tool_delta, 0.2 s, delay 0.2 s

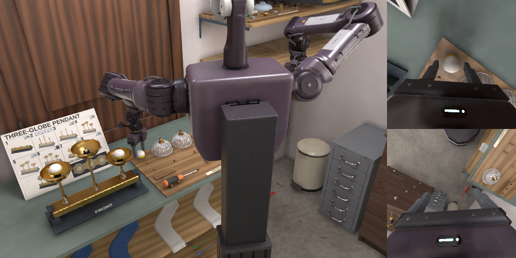R 435 569 1324, 4 100 -6, -93 6 37, 110. L -313 891 1360, 0 100 0, 40 0 92, 62. Base. Camera 933, -2 49 87, 100 4 0

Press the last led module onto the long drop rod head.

R500500500 L501500514500500500500
